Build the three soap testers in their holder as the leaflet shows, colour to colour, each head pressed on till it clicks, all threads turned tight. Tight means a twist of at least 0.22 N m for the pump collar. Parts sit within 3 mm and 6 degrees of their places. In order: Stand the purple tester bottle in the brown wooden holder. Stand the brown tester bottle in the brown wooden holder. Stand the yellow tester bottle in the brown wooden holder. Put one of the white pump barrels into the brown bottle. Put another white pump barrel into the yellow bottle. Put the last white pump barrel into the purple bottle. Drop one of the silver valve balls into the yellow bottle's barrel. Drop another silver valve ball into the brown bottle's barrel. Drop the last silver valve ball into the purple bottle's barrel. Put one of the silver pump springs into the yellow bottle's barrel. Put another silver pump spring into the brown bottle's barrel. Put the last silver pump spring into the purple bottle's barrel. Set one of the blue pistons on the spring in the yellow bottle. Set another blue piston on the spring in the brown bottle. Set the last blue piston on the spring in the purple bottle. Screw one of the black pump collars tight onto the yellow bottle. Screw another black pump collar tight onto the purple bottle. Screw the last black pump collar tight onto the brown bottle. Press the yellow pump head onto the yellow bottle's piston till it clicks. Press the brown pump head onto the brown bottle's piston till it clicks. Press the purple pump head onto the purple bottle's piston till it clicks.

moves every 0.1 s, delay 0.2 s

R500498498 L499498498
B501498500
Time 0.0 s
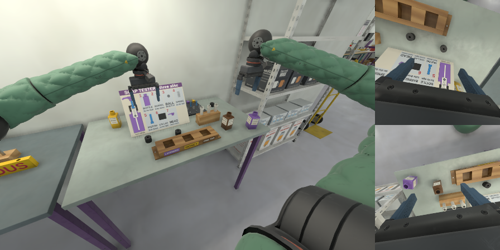C536 R577562408500600500410500456110e667544328 L448573400500600500410500456110e363546309

B502493500
L501499499 B504487499
R501500500 B506480499
B508473499
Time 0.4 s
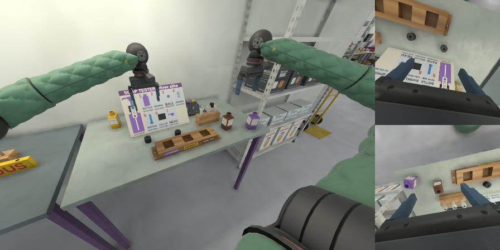C536 R577561408500600500410500456110e668544328 L448572400500600500410500456110e364546309

B510468499
B512463498
B513459498
B514456498
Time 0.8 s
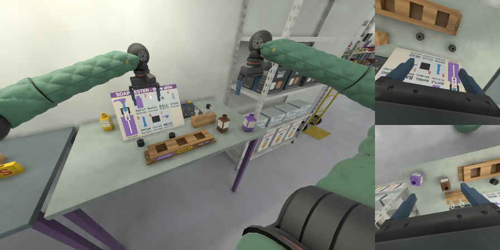C536 R577562408500600500410500456110e668544328 L449573400500600500410500456110e364546310

B515453497
B515451497
B515451497
B515452498
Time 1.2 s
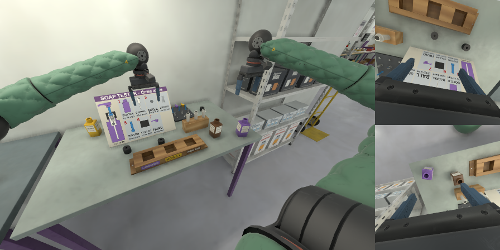C536 R577562408500600500410500456110e666544326 L448572400500600500410500456110e362546308

B515454498
B514457498
B512461498
B510466498
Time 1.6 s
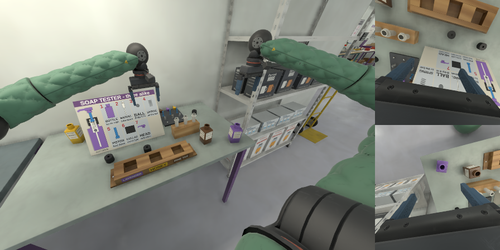C536 R576562408500600500410500456110e665544326 L448573399500600500410500456110e361546307

B509471498
B508476499
B505483499
B503489499
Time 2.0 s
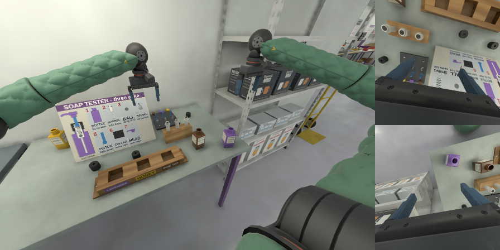C536 R576562407500600500410500456110e666544327 L447572399500600500410500456110e361546308

hold
hold
hold
hold
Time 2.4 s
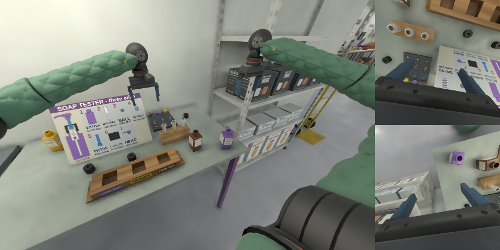C536 R576562407500600500410500456110e666544327 L447572399500600500410500456110e362546308

hold
hold
L500499499
hold
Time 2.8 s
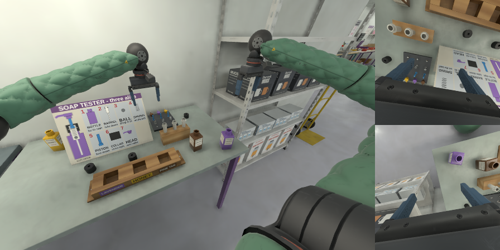C536 R577562408500600500410500456110e667544328 L448573400500600500410500456110e364546309

hold
hold
R495504493500502500493 L491491497500496500500e500490499
R490513487500505500478e499504503 L480484496500490500492e493471490
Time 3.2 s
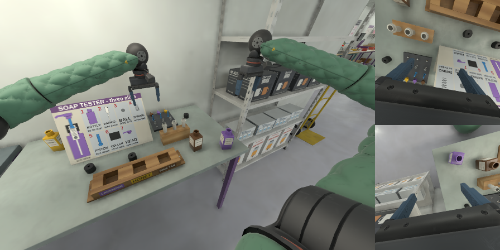C536 R577562408500600500410500456110e667544328 L448573399500600500410500456110e363546309

R485523480500508500500 L464478494500482500500e484457479
R480532475500509500475 L451476491500475500486e480467476
R477538473500510500500 L443475490501471500500
R476542472500511500485 L441479491500470500494
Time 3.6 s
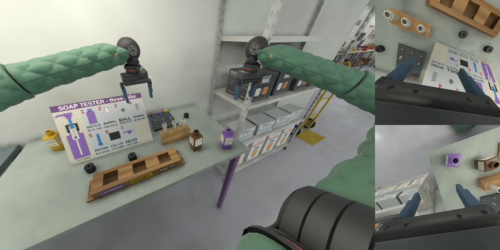C536 R572569402500600500407500463077e668547327 L437566398500600500420499439098e358535303

R477544473500512500500 L440482492500469500500
R479543474500511500491 L440483491500468500494
R481538476500509501500 L439484490500468500500
R485531481500507501500 L440486490500469500494
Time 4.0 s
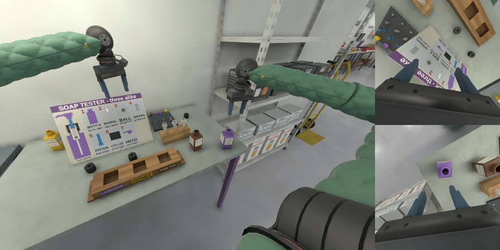C536 R563588391501600500402501479048e669551327 L413558395500600500455500411084e348529291

R490523487500505500500 L438489490500468500500e484496478
R495515492500503500500 L437491490500467500494
R497506496e498500505 L438494490500468501500
R499502498500500500497 L437497490500468501494
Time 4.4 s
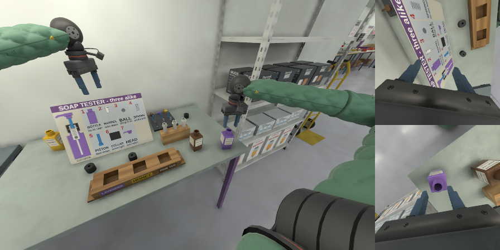C536 R558600385501600500401501488048e669553327 L390554392500600500494500400078e338527279

R500499499 L438500491500468500500
L437503491500468500494
L440509490500469501500e491504488
L441513490501469501494
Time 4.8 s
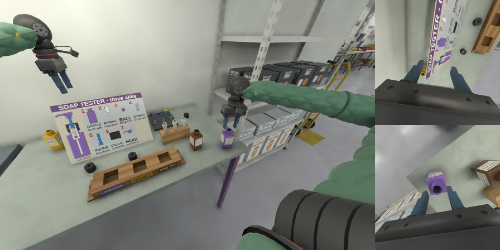C536 R557601385500600500401500489045e669554327 L360552388501600500546499411060e332527269

L443519491501470501500
L445526491500472500496
L450533492500475500500
L455541493500477500497
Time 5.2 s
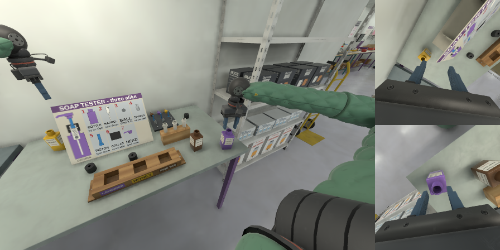C536 R557602385500600500401500489045e670554327 L336560385500600500580500441050e327530261

L463549493500481501500
L470552494500485501500e496523498
Re497498505 L481550496501490500500e497521502
L489545497501494500500
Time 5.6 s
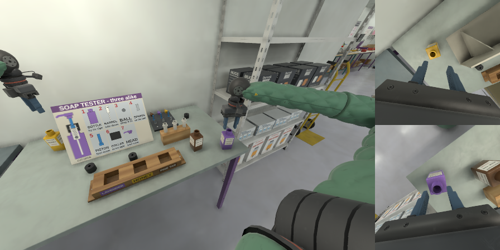C536 R557602385500600500401500489045e670554327 L318579382500600499595500469047e323539256

L495534497500497500500
L498523498
L499518499
L499513499
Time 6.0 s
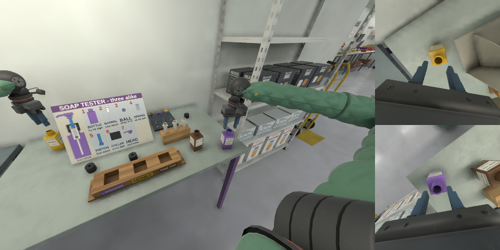C536 R558602385500600500401500489045e670555327 L314597381500600500597500477047e321546254

L500507498
hold
hold
hold
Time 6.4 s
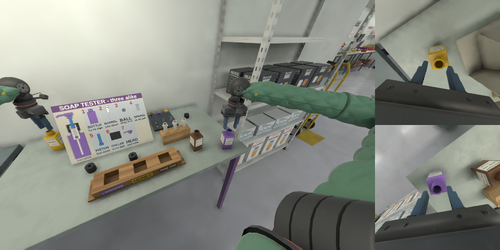C536 R558602385500600500401500489045e670554327 L314602381500600500597500477047e321549254

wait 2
R500497498 L499498498
R500496498
L500498498
R499498498
hold
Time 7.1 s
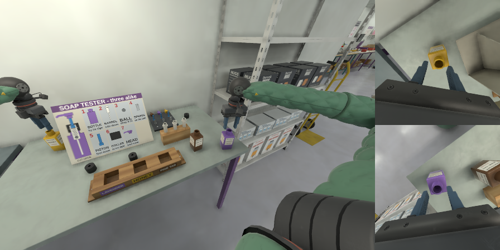C536 R558602385500600500401500489045e670554327 L314602381500600500597500477047e321549254

hold
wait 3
R501503499
R501509500
R501513500
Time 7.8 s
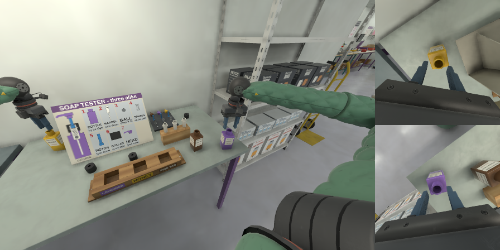C536 R558602385500600500401500489045e670554327 L314602381500600500597500477047e321549254

R500515499
R500514499
R500511499
R500506498
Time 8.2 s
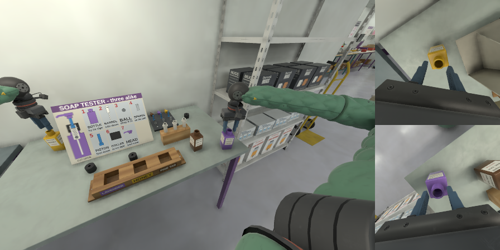C536 R558607385501600500401500489045e670555327 L314602381500600500597500477047e321549254

R499501498
hold
R499498499500500500481
R500498499
hold
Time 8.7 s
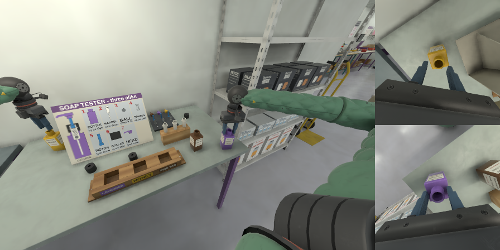C536 R558611385501600500401500489045e670556326 L314602381500600500597500477047e321549254

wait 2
R499498498500500500495
hold
R500498499
R500498499
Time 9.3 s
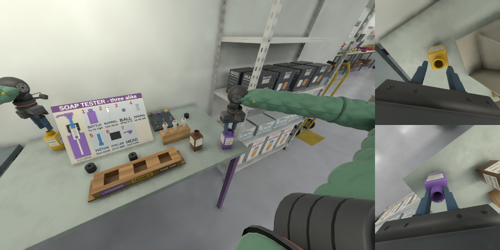C536 R558611385500600500401500489031e670556326 L314602381500600500597500477047e321549254

R500496499
R498488497
R494479494501501500500
R480477483500506500500
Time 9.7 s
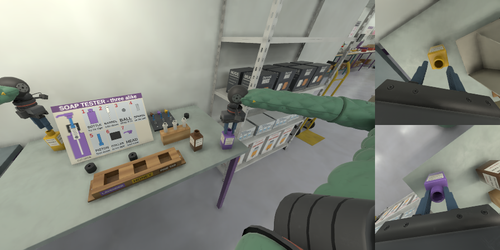C536 R558610385500600500401500489031e670556326 L314602381500600500597500477047e321549254

R465480471500510500500
R454484464500512500500
R451488462500513500500
R449490463500514500500
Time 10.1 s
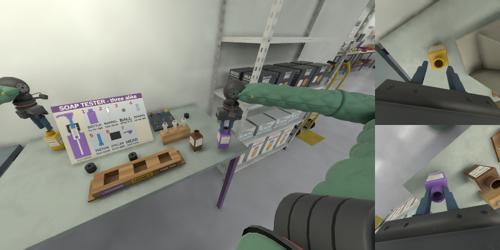C536 R550603379500600500400500496031e667551331 L314601381500600500597500477047e321549254

R449491465500514501500e459463541
R448491465499514501500e453459542
R447491467499514501500e445461543
R446492469500515500500e439462543
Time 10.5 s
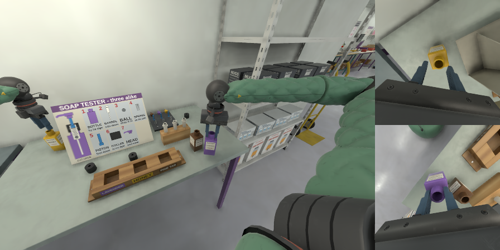C536 R527598362500600500402500519031e654539346 L314602381500600500597500477047e321549254

R445493471500515500500e434464541
R444494472500514501500e431464536
R443493473500514501500e427467533
R443494475500514501500e425471529
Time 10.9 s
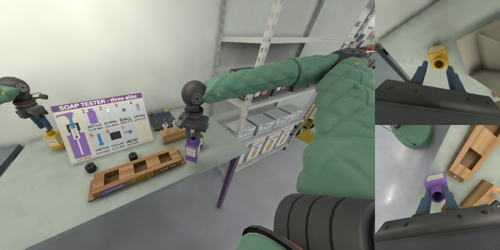C536 R504596349501600500408501539031e631522362 L314602381500600500597500477047e321549254

R442494477500514501500e424475525
R441495479500515501500e422477520
R442496481500514501500e422481514
R441495483500514501500e424484510
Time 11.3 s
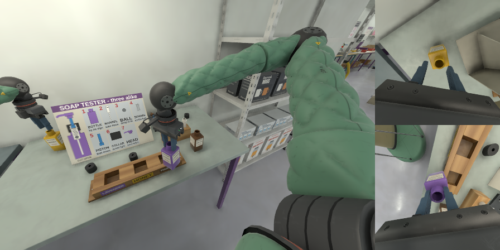C536 R480594339501600500418500557031e601508373 L314602381500600500597500477047e322548253

R440495484500514501500e425488507
R441496487500514501500e430492504
R441497488500514501500e431494501
R441498490500514501500e433497498
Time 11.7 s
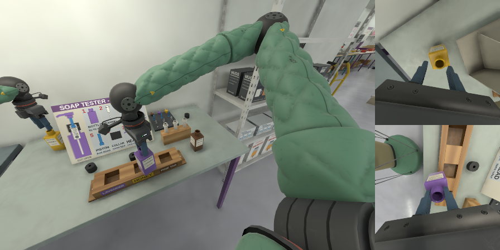C536 R456593332501600500431500573031e570499377 L315602381500600500597499477047e322548253

R442500492500514501500e436501496
R448502494500512501500e443504495
R456504496500510501500
R472507498500507501500
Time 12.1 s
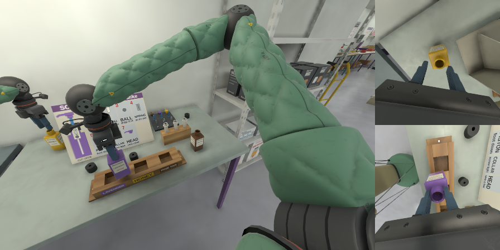C536 R431593328501600500448501585031e543495375 L315602381500600500597499477047e322548253

R488509499
R497506500
R501502500
hold
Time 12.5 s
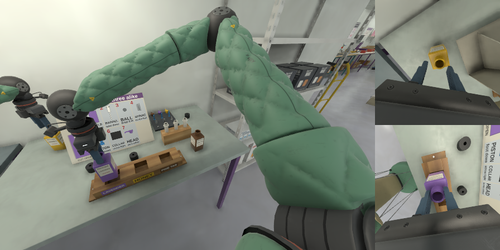C536 R420597327500600499455501589031e530496374 L315602381500600500597500477047e323548254

hold
hold
hold
hold
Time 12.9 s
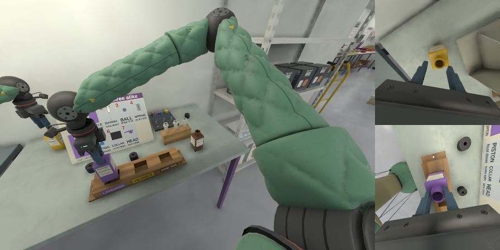C536 R420597327500600500455500589031e529497374 L315602381500600500597500477047e322548253

hold
hold
hold
R503498500
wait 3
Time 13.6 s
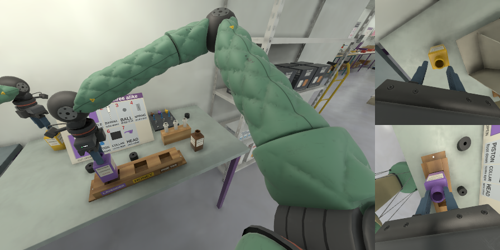C536 R420597327500600500455500589031e529497374 L315602381500600500597500477047e323548253

hold
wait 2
R501501500
R501505500500501500500
R501510500
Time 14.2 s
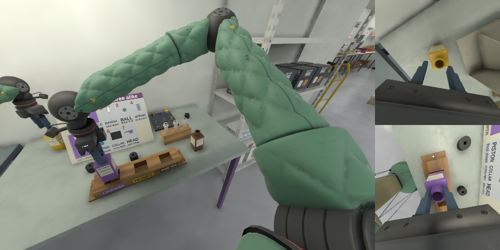C536 R420597327500600500455500589031e529497374 L315602381500600500597500477047e322548253

R501512499
R501514499
R502515499
R502515499e491511503
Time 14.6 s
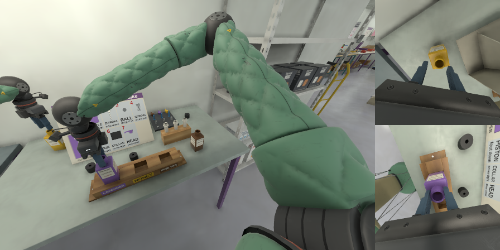C536 R420601327500600499456501590031e528499375 L315602381500600500597500477047e322548253

R502512500
R501506500
hold
hold
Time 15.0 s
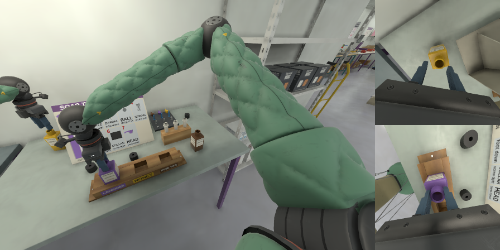C536 R420608327500600500456501590031e526502375 L315602381500600500597500477047e323548253

hold
R501499499500500500513
hold
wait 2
R502492499
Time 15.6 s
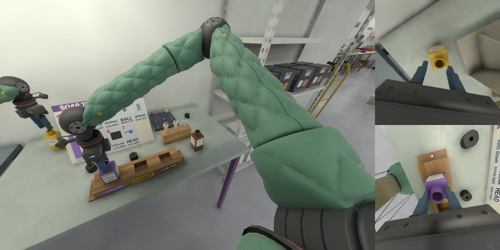C536 R420609327500600500456501590044e525502375 L315602381500600500597500477047e322548253

R502482499
R509474504501502500500
R523471512500506500500
R538475520500510500500e544492504
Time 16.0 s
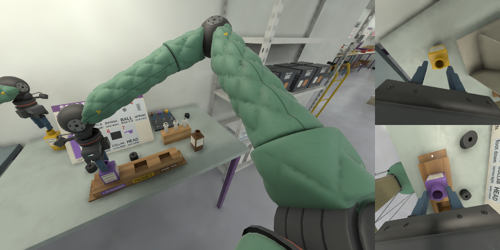C536 R420606327500600500456501590044e527501375 L315602381500600500597499477047e323548253

R548484527500512500500e553495505
R553491529500513500500e556500505
R553495529500514500500e557504504
R553497529500514500500e558507502
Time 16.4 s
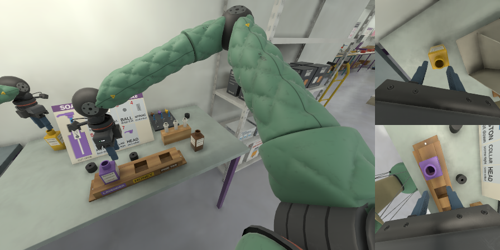C536 R431597333500600500465500594044e545495376 L315602381500600500597500477047e323548254

R554497530500514500500e559508499
R555497530500514499500e559510497
R554498529500514499500e556512495
R553499529500514500500e555513492
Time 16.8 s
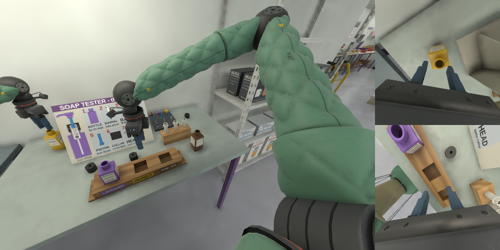C536 R453595346499600500484500599044e572496375 L315602381500600500597500477047e322548253

R553500529501514500500
R554501530501514499500
R553501530500513499500e552520487
R553502529500513500500e550520484
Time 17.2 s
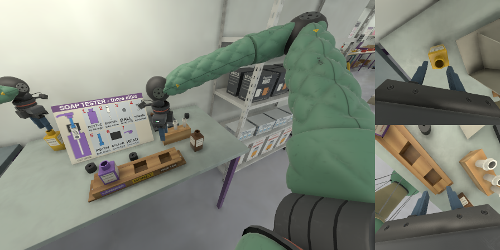C536 R475595359499600500505501600044e598501371 L315602381500600500597500477047e322548253

R553504529500514500500e549525484
R549505527500513499503e545538489
R544507524500511499500e537545492
R532509518501508499500
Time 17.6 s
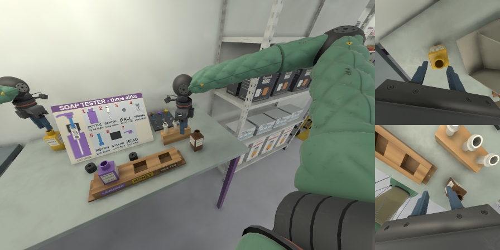C536 R499597373499600500527501596044e622510363 L314602381500600500597500477047e321548253

R518510510501505500500
R507507503
R502503500500501499500
R500499499
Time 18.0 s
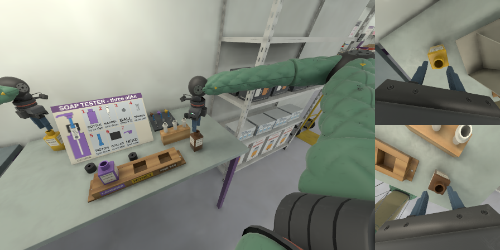C536 R513601382499600500539500592047e636523358 L314602381500600500597500477047e321549253

hold
hold
hold
hold
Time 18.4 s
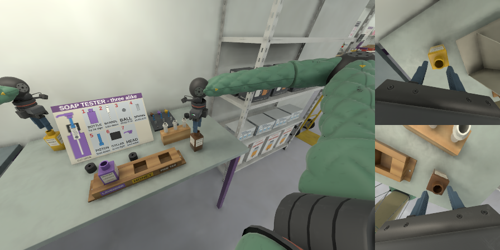C536 R514602382500600500540500592047e636524359 L314602381500600500597500477047e321549253

hold
R499499498
R498499498
hold
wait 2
